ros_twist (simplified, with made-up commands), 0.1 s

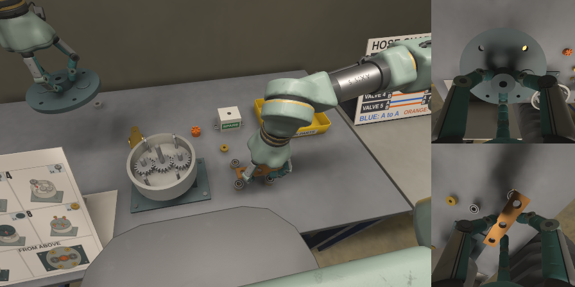R 354 -177 101, 8 0 -100, -100 0 -8, 41, tips 0 -20 147, 27 18 146, -27 19 146. L 589 275 260, 0 0 -100, 50 -87 0, 33, tips 0 25 145, 22 -12 146, -21 -12 146. Camera 102 -13 567, 60 -11 -79, -18 -98 0

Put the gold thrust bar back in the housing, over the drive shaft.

right_twist: {linear: {x: 0.010, y: 0.053, z: 0.196}, angular: {x: 0.00, y: 0.00, z: 0.00}}
right_gripper: {position: 0.026}
right_thumb: {thumb_x: 0.000, thumb_y: 0.000, thumb_z: 0.000}
right_index: {index_x: 0.000, index_y: 0.000, index_z: 0.000}
right_middle: {middle_x: 0.000, middle_y: 0.000, middle_z: 0.000}
left_twist: {linear: {x: 0.000, y: 0.000, z: 0.000}, angular: {x: 0.00, y: 0.00, z: 0.00}}
left_gripper: {position: 0.018}
left_thumb: {thumb_x: 0.000, thumb_y: 0.000, thumb_z: 0.000}
left_index: {index_x: 0.000, index_y: 0.000, index_z: 0.000}
left_middle: {middle_x: 0.000, middle_y: 0.000, middle_z: 0.000}
